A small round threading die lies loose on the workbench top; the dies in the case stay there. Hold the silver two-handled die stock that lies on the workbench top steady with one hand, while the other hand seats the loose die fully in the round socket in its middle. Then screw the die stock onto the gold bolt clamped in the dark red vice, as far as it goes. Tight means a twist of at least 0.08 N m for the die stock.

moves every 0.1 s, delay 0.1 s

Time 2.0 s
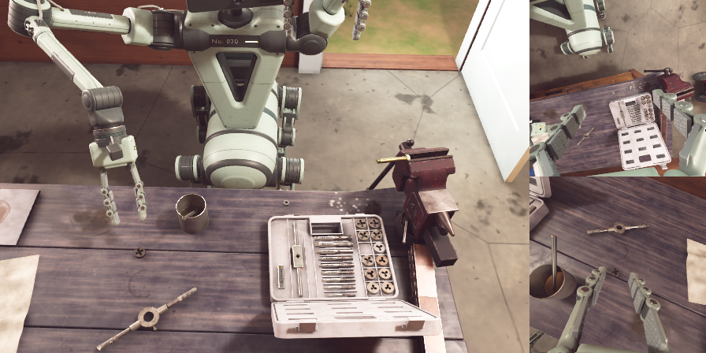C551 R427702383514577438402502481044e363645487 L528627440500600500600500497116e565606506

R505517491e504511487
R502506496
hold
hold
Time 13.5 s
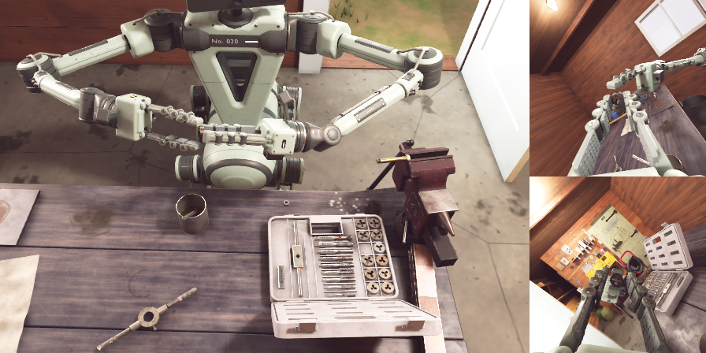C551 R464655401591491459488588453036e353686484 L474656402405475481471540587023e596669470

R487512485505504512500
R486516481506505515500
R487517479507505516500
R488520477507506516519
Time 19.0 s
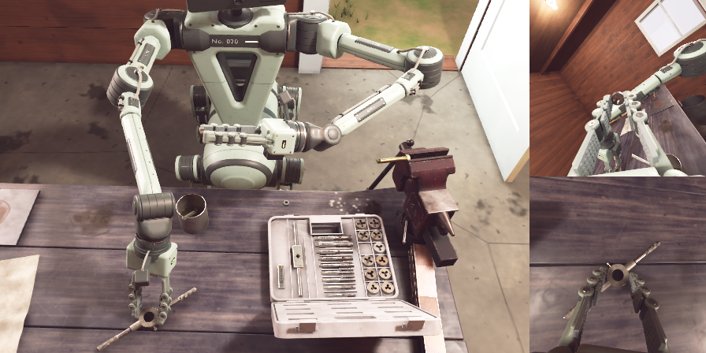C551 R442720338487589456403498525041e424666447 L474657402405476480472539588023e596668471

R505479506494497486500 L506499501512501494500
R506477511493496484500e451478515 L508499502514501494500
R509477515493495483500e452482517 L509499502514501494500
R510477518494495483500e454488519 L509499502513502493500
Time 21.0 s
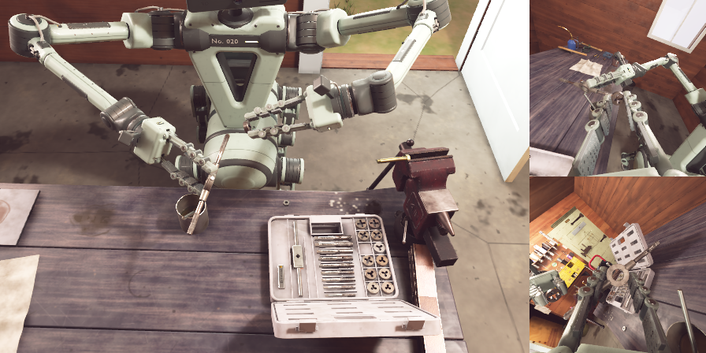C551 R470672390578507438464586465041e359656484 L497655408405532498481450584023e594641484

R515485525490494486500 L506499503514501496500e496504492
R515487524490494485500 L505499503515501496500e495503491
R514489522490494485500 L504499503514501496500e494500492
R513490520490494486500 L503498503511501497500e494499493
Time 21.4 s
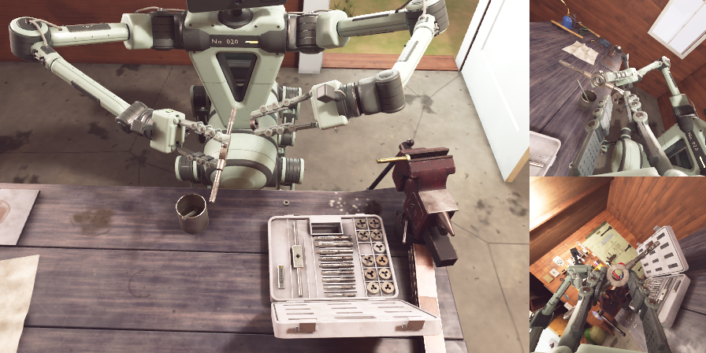C551 R477665401582480446487585449041e358660483 L500655409408538507478433571023e593642481

R512491518490494486500 L502498502508501498500
R510494514489494486500
R509495511489494487500 L500500500501500500500
R509498509492495489500
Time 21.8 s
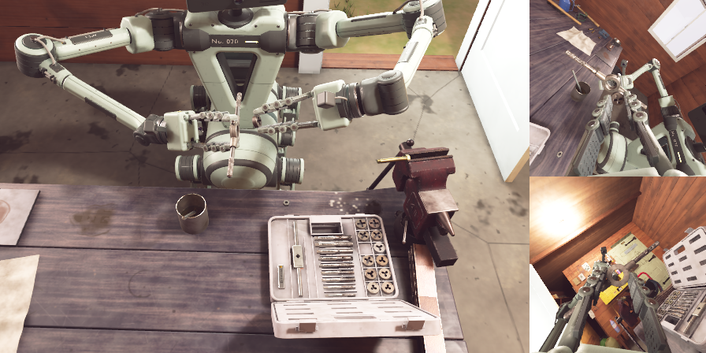C551 R482662409579455459510576436041e362667475 L501654410409540513477426563023e591641479

R508499506494497492500
R505500504
hold
hold
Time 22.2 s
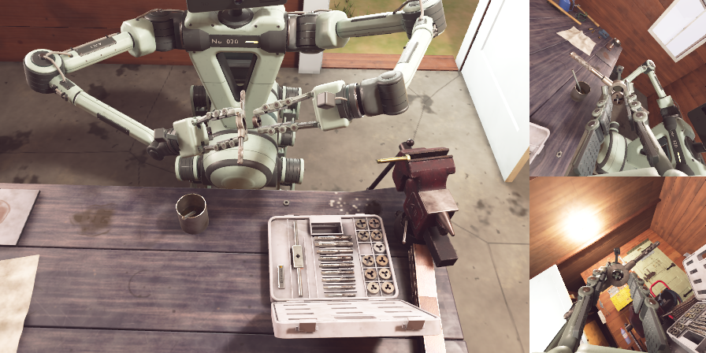C551 R485661412575442468522568430041e366672469 L501654410409539513477425562023e591642479

hold
hold
R500499499500500499500 L496502501500500502500
L492503501500500504500
R500500500 L491504500501500505500
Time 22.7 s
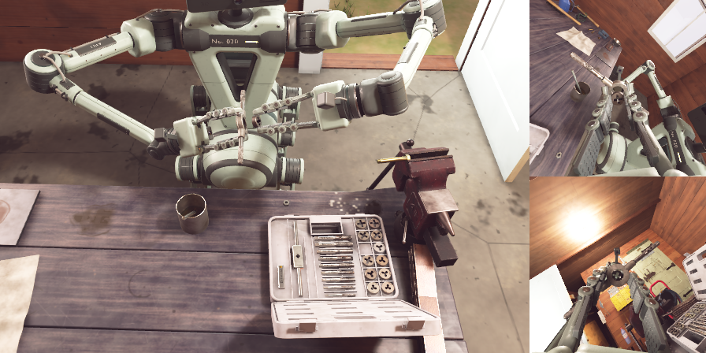C551 R485661412575442468522568430041e367672469 L500655410409538513478425563023e591642479

L491503500501500504500
L493502501500500503500
L496501501
L498501500500500500500
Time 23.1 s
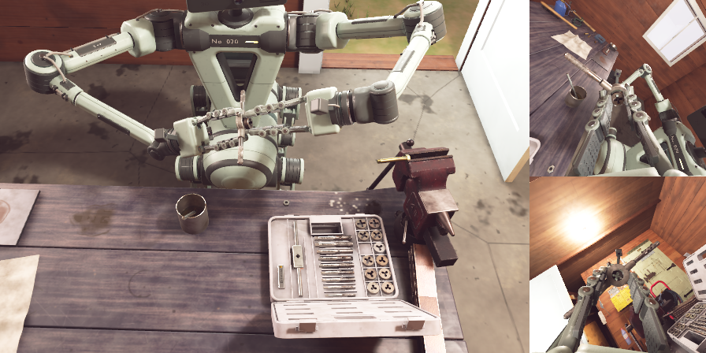C551 R485661412575442468522568430041e367672469 L496656410407533514482424562023e592644478

L498500500
L498499499
L499499498500499501500
L500500499499496504500
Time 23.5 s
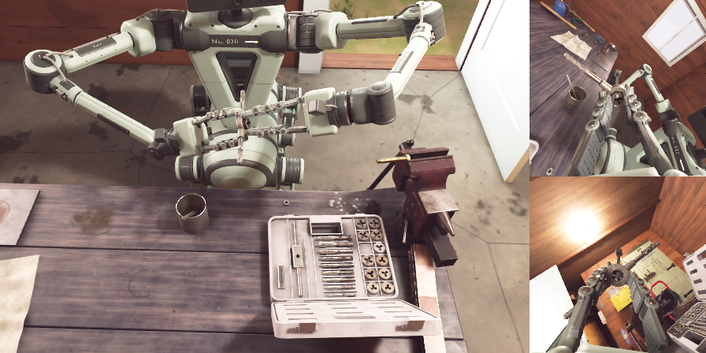C551 R485661412575442467522568430041e366672469 L495656410407533514482424562023e591644477

L500501502497492507500
L501501503497490508500
L501501503498490508500
L500501501
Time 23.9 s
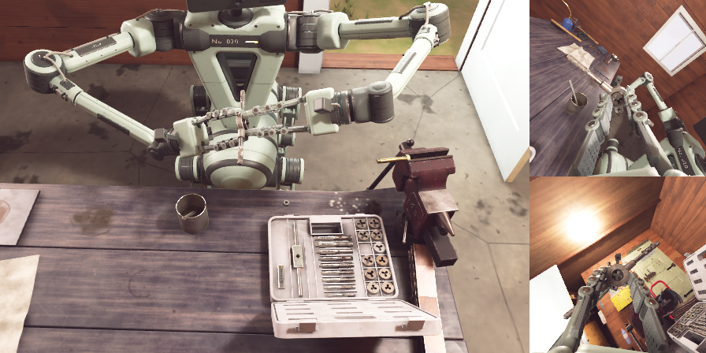C551 R485661412575442468522568430041e366672469 L495657411403525503482424562023e597648482

L499500500499499501500
L498500500
hold
hold
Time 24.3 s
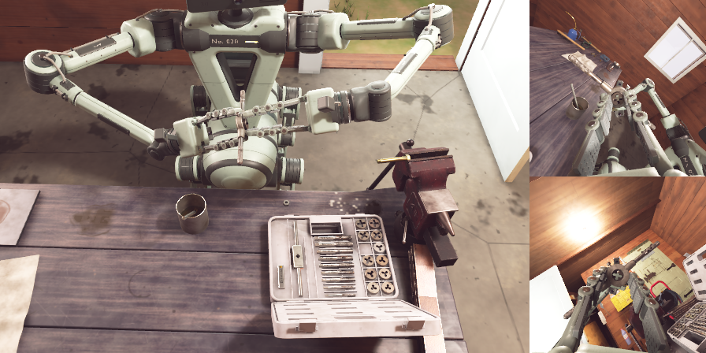C551 R485661412575442467522568430041e367672469 L495657411402521498482424563023e600650484

hold
L500500500500500500510
L500500500500500500508
hold
hold
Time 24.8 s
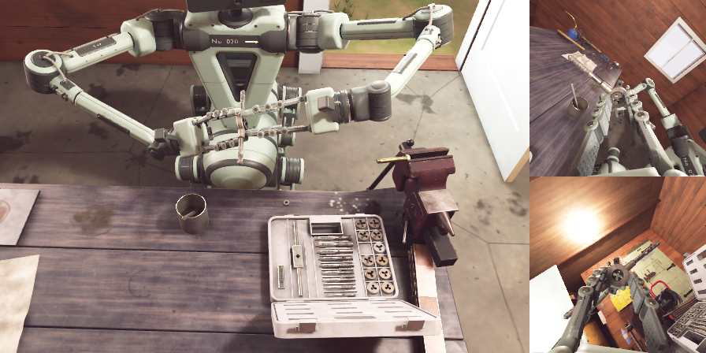C551 R485661412575442467522568430041e366672469 L495657411402521498482424563030e600650484

hold
hold
L502500500
L505499501
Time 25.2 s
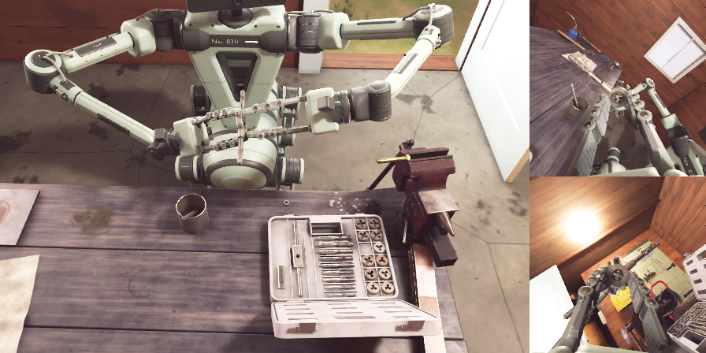C551 R485661412575442467522568430041e366672469 L495657411402521498482424563031e600650484

L506498501500500500469
hold
L501500500
hold
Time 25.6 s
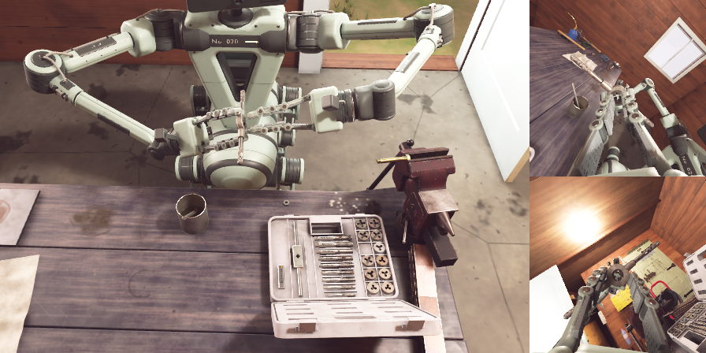C551 R485661412575442468522568430041e366672469 L497657411402521498482424563007e601650485

hold
hold
L498500500
L495500500
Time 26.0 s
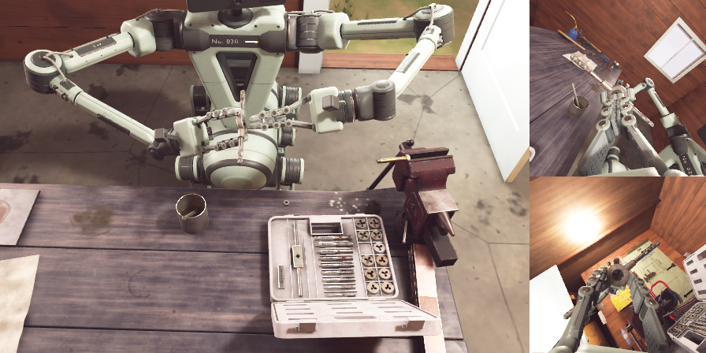C551 R485661412575442468522568430041e367672469 L497657411402521498482424563000e601650485

L494500500
L495501500
L496501500
L496500500
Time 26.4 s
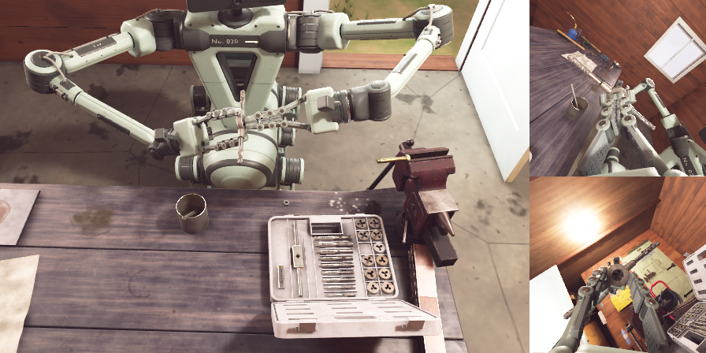C551 R485661412575442468522568430041e367672469 L495657411402521498482424563000e600650484

L497500500
L498500500
L498500500
L498500500
hold
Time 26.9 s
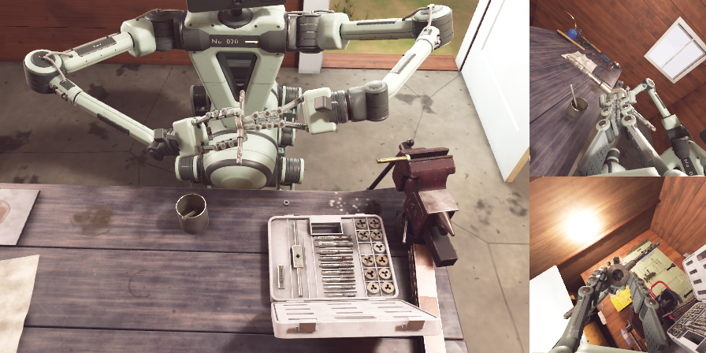C551 R484661412575442467522568430041e366672469 L494657411402521498482424563000e600650484

hold
R509501501499499502500 L510499501498500499500
R517504501499498504500e509493493 L523498502495500497500e507499511
R524508501499497506500e514493489 L538498503492501494500e511499518
R528511501500497506500e516496487 L548498504490502492500e513503519
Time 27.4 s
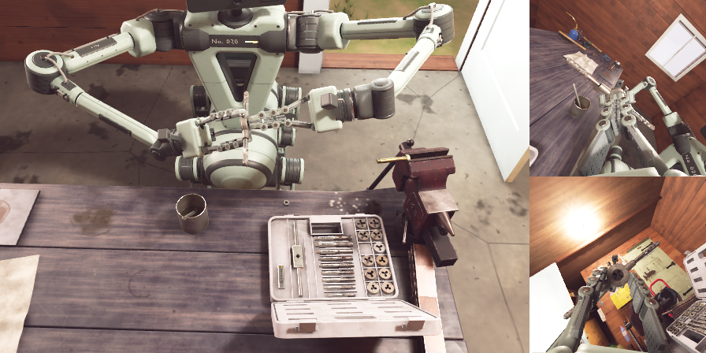C551 R488662412577444469521568430041e368671468 L498657411403523497481427565000e601650486

R529513500500498505500e518498486 L552500504490502492500
R530513501500498505500 L553500505491502493540e514513517
R530513501501498504500 L552500505491501493500e513514515
R530513501501498504500 L553501505491501492500
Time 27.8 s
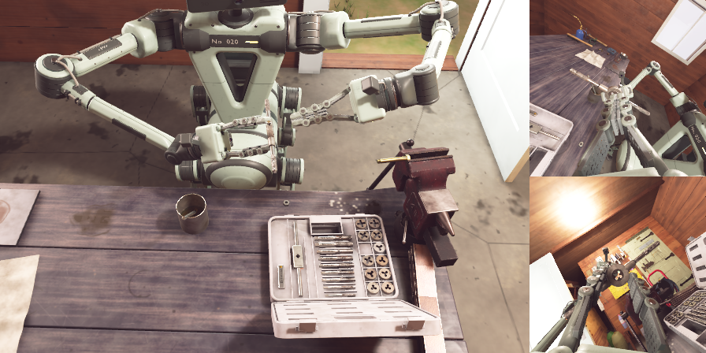C551 R501668412583451472518570431041e377670462 L520656413406533495475440576000e607653494

R529514501501499503500 L552501505492502492500
R529513501502499503500 L552501505492502492500
R529513501502499503500e522503488 L552501505492501492500
R529512500502499503500e525502488 L553501505492501492500
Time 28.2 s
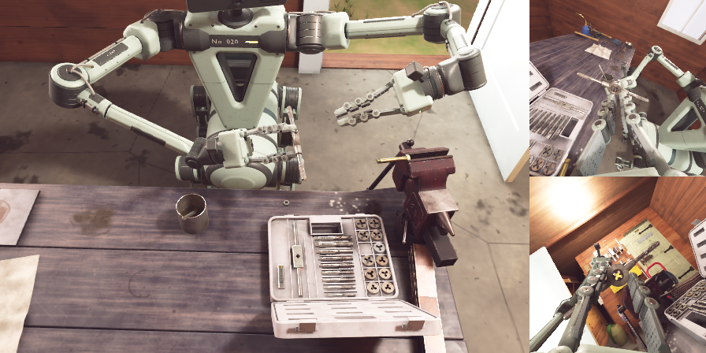C551 R514674413586456473516572433041e386672455 L544657415410543491470454583014e612658500

R530513501502498503500e525503489 L553501505491501492500
R530513501503498502500e524504490 L553501504490502491500
R530512500503499502500 L553502503490502490500
R530511500503499503500 L551502503489501488500
